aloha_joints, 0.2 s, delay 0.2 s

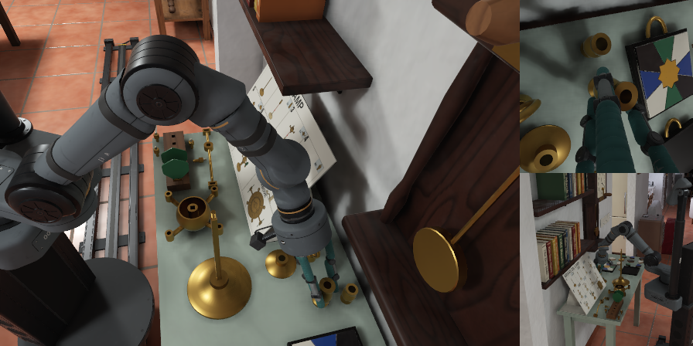R joints 1 -19 40 103 -62 32 -2, 703 43 51, 42 -25 -87, 74 -45 49, 37. Torso joints 656. Base. Camera 617 -273 726, -13 65 -75, 97 25 5
[0.015, -0.337, 0.695, 1.793, -1.081, 0.561, -0.035, 0.29, 0.656, 0.000, 0.000, 0.000]

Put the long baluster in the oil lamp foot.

[0.009, -0.331, 0.671, 1.789, -1.051, 0.581, -0.083, 0.21, 0.656, 0.000, 0.000, 0.000]
